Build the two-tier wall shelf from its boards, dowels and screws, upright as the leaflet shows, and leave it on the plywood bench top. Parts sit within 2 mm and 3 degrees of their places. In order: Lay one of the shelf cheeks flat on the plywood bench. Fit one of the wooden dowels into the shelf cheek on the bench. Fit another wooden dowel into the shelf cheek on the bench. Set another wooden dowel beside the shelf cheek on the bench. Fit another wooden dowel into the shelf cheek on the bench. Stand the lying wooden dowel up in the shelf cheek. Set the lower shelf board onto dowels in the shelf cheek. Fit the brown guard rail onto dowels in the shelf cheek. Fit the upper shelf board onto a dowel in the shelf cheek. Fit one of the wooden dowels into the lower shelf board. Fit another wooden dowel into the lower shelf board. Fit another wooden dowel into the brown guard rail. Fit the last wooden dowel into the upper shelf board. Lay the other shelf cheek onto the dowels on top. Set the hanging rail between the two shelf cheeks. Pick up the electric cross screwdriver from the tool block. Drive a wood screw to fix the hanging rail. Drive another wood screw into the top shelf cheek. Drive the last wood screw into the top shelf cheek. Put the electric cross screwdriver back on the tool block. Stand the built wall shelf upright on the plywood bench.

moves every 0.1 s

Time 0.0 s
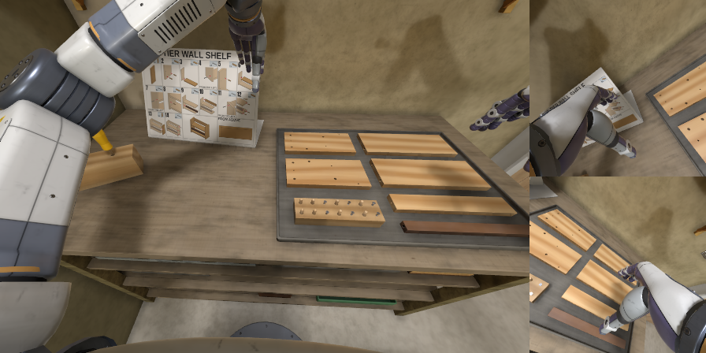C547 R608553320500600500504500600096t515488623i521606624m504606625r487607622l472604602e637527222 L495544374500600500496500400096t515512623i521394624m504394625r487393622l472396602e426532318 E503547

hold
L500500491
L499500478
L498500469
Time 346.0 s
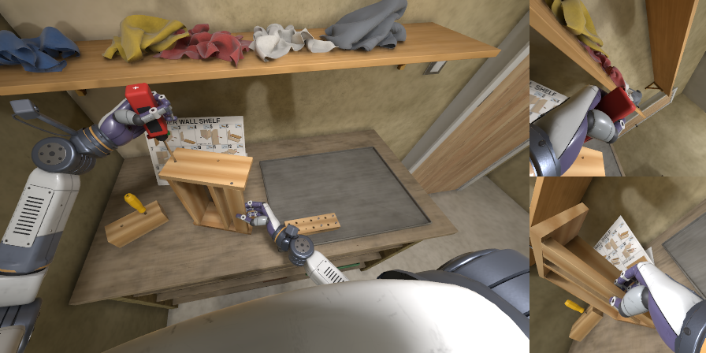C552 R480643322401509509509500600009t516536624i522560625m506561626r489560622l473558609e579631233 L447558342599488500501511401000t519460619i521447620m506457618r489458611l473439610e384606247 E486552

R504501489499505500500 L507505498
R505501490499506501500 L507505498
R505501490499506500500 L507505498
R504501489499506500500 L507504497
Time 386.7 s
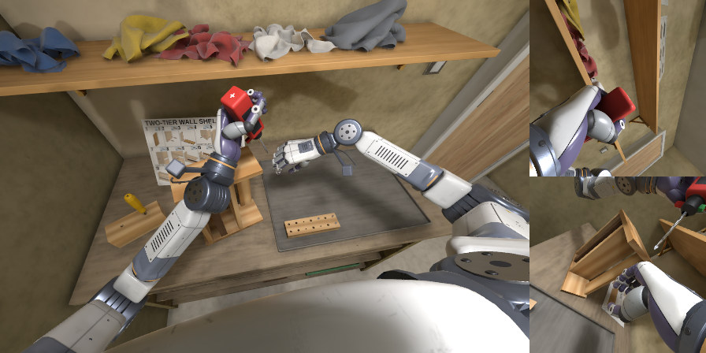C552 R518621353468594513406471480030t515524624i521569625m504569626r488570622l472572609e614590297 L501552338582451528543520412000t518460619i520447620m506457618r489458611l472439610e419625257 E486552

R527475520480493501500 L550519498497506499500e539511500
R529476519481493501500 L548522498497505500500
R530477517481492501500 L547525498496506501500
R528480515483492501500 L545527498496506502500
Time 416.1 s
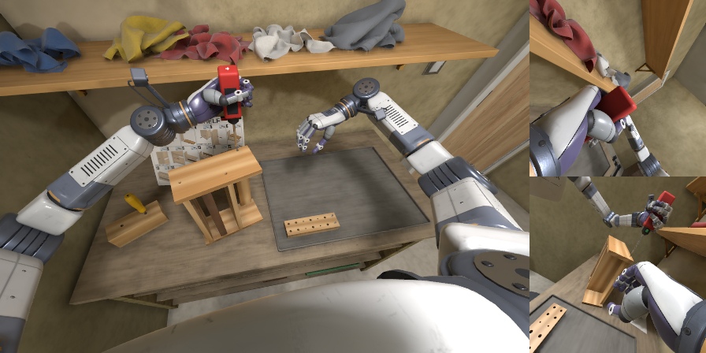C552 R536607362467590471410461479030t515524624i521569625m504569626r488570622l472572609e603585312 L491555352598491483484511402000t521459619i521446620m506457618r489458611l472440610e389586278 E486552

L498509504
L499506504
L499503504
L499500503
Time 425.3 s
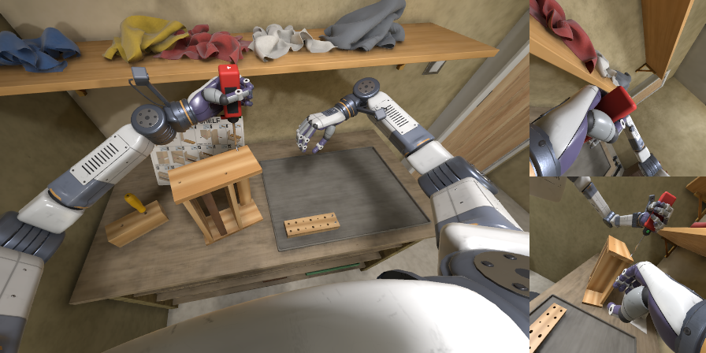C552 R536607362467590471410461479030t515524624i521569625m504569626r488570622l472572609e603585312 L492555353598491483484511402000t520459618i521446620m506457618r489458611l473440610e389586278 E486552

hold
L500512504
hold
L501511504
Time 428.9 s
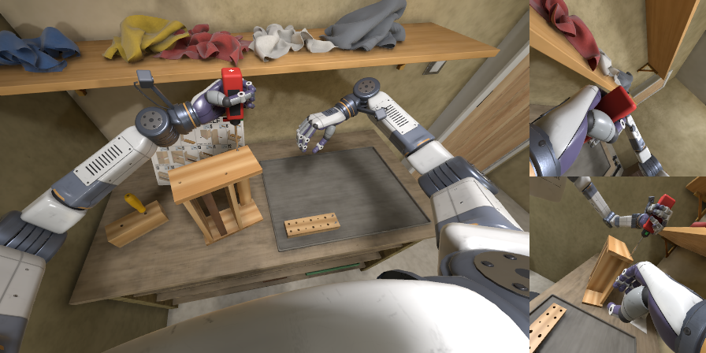C552 R536607362467590471410461479030t515524624i521569625m504569626r488570622l472572609e604585312 L493556354598491483484509402000t520459618i521446620m506457618r489459611l472440610e390586278 E486552

hold
hold
hold
hold
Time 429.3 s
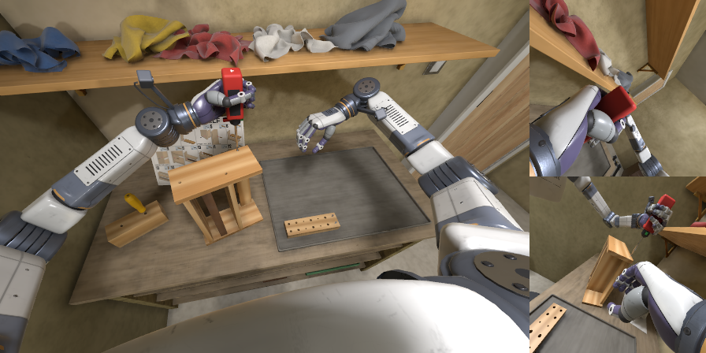C552 R536607362467590471410461479030t515524624i521569625m504569626r488570622l472572609e604585311 L493556354598491483484509402000t520459618i521446620m506457618r489459611l472440610e390586278 E486552

hold
hold
hold
hold
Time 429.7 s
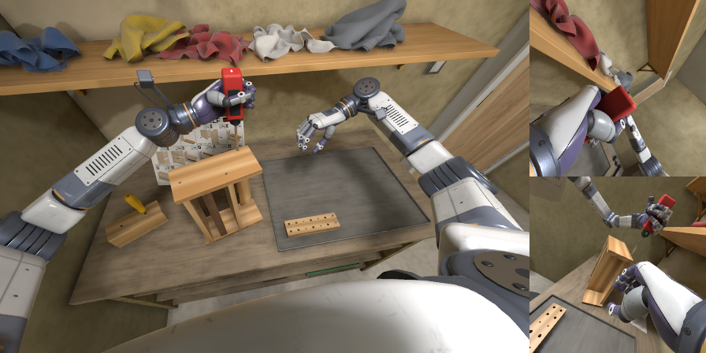C552 R536607362467590471410461479030t515524624i521569625m504569626r488570622l472572609e604585311 L493556354598491483484509402000t520459618i521446620m506457618r489459611l472440610e390586278 E486552

hold
hold
hold
hold
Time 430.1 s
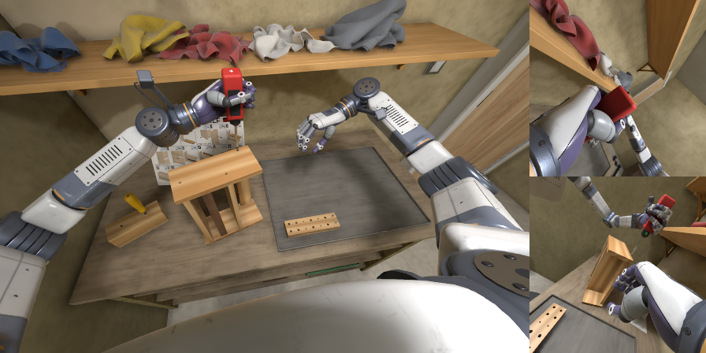C552 R536607362467590471410461479030t515524624i521569625m504569626r488570622l472572609e604585311 L493557354598490483484509402000t520459618i521446620m506457618r489459611l472440610e390586278 E486552

hold
hold
hold
hold
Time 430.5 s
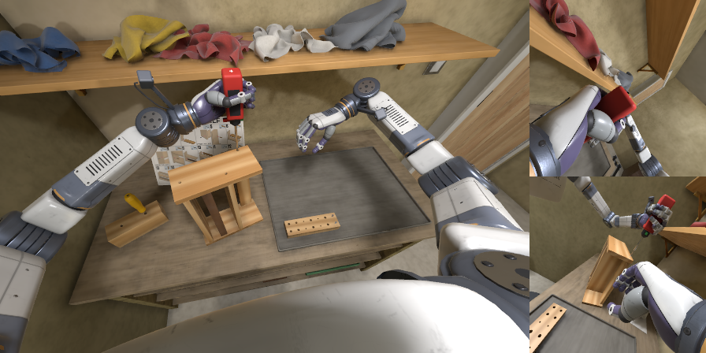C552 R536607362467590471410461479030t515524624i521569625m504569626r488570622l472572609e604585311 L493557354598490483484509402000t520459618i521446620m506457618r489459611l472440610e390586278 E486552

hold
hold
hold
hold
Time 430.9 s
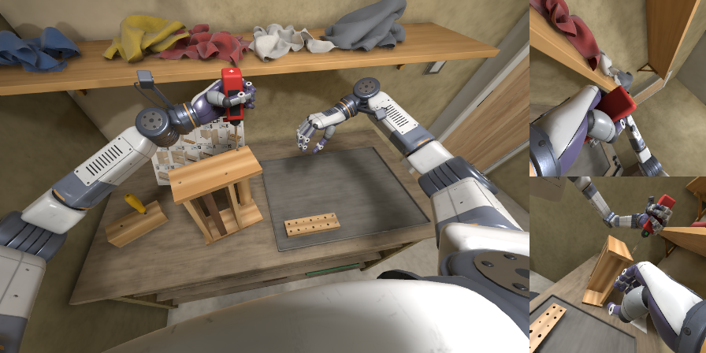C552 R536607362467590471410461479030t515524624i521569625m504569626r488570622l472572609e604585311 L493557354598490483484509402000t520459618i521446620m506457618r489459611l472440610e390586278 E486552

hold
hold
hold
hold
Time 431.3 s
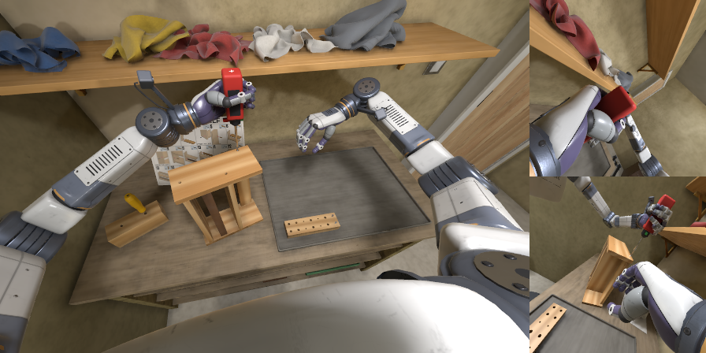C552 R536607362467590471410461479030t515524624i521569625m504569626r488570622l472572609e604585311 L493557354598490483484509402000t520459618i521446620m506457618r489459611l472440610e390586278 E486552

hold
hold
hold
hold
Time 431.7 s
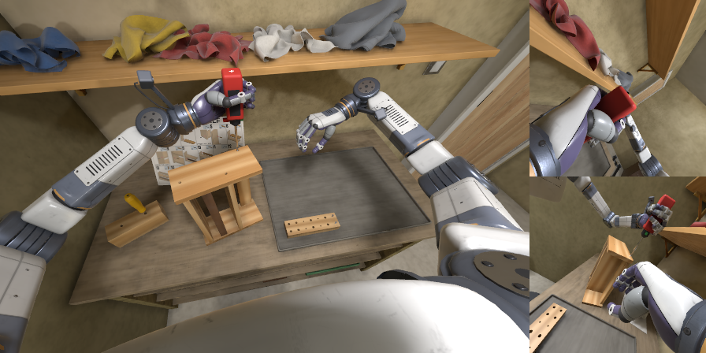C552 R536607362467590471410461479030t515524624i521569625m504569626r488570622l472572609e604585311 L493557354598490483484509402000t520459618i521446620m506457618r489459611l472440610e390586278 E486552

hold
hold
hold
hold
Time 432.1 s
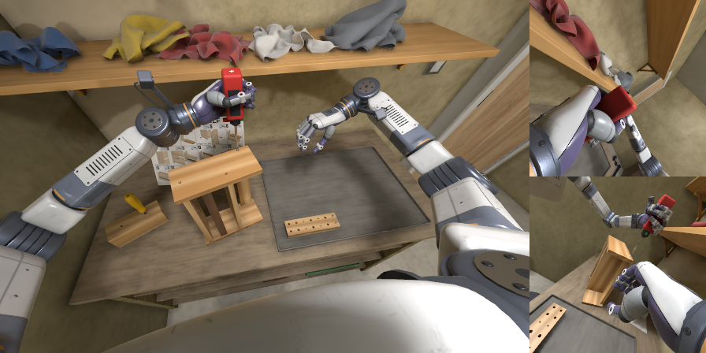C552 R536607362467590471410461479030t515524624i521569625m504569626r488570622l472572609e604585311 L493557354598490483484509402000t520459618i521446620m506457618r489459611l472440610e390586278 E486552

hold
hold
hold
hold
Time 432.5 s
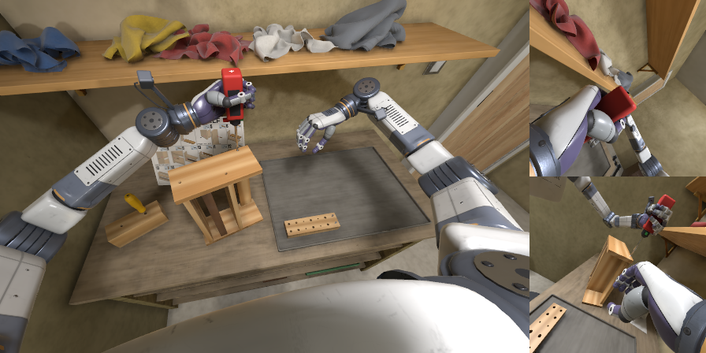C552 R536607362467590471410461479030t515524624i521569625m504569626r488570622l472572609e604585311 L493557354598490483484509402000t520459618i521446620m506457618r489459611l472440610e390586278 E486552

L501507501
L500508501
L500509500
hold
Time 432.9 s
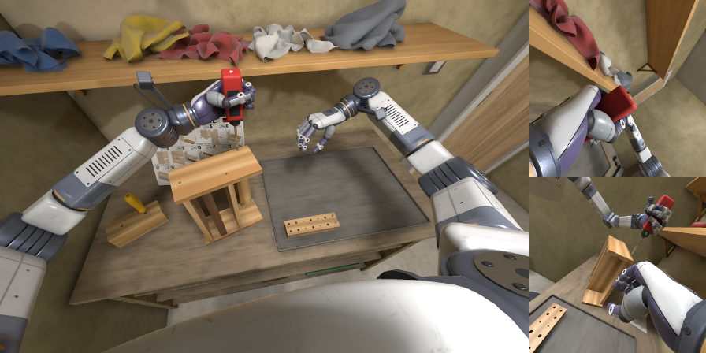C552 R536607362467590471410461479030t515524624i521569625m504569626r488570622l472572609e603585312 L492557353598491483484509402000t520459618i521446620m506457618r489459611l472440610e390587278 E486552

L499510501
hold
L499510502
L499511502
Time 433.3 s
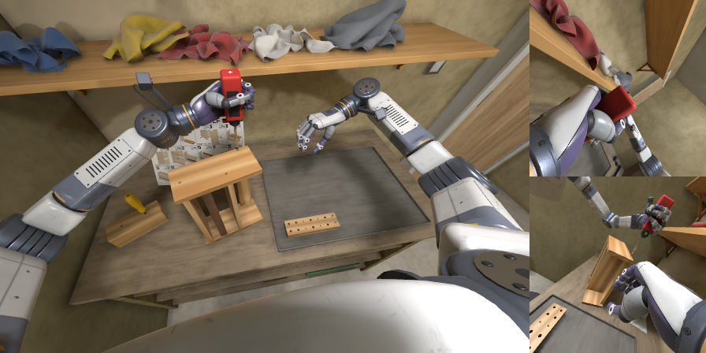C552 R536607362467590471410461479030t515524624i521569625m504569626r488570622l472572609e603585312 L492557353598491483484510402000t520459618i521446620m506457618r489459611l472440610e390587278 E486552

L499511502
L499511502
L499512502
hold
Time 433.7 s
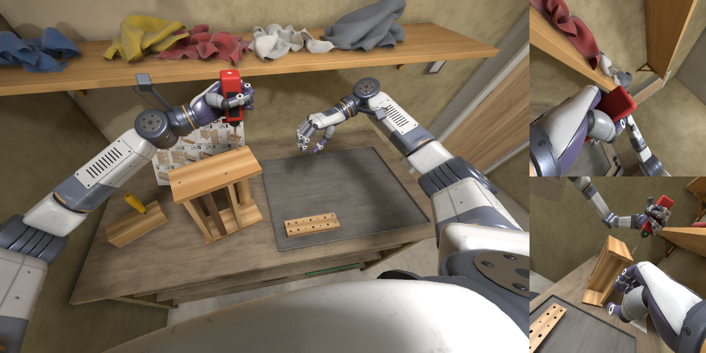C552 R536607362467590471410461479030t515524624i521569625m504569626r488570622l472572609e603585312 L492557353598491483484510402000t520459618i521446620m506457618r489459611l473440610e390588277 E486552

hold
L499512503
L499512503
L499513503
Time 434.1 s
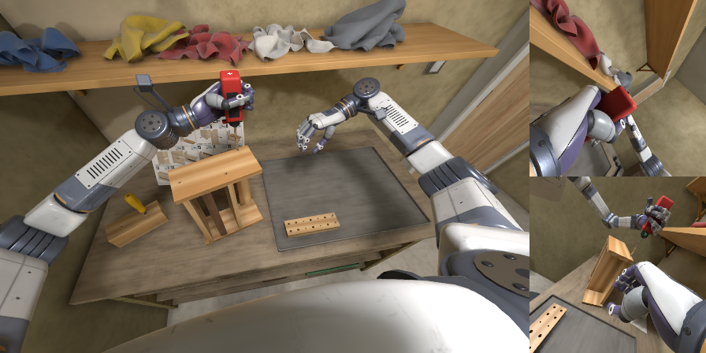C552 R536607362467590471410461479030t515524624i521569625m504569626r488570622l472572609e603585312 L492558353598491483484510402000t520459618i521446620m506457618r489459611l473440610e390588277 E486552

hold
L499513502
hold
L499513503
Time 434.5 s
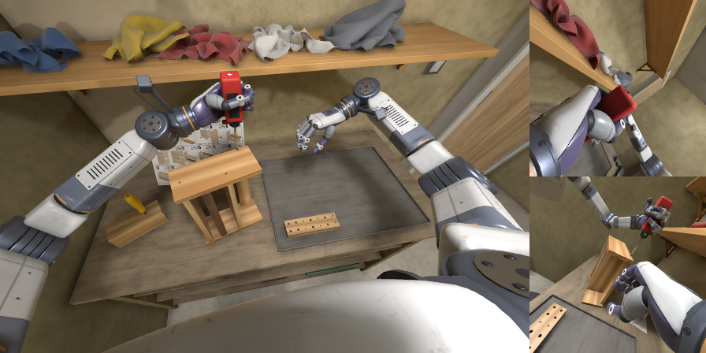C552 R536607362467590471410461479030t515524624i521569625m504569626r488570622l472572609e603585312 L492558353598491483484511402000t520459618i521446620m506457618r489458611l473440610e390589277 E486552

L499514503
hold
L499514503
L499514503
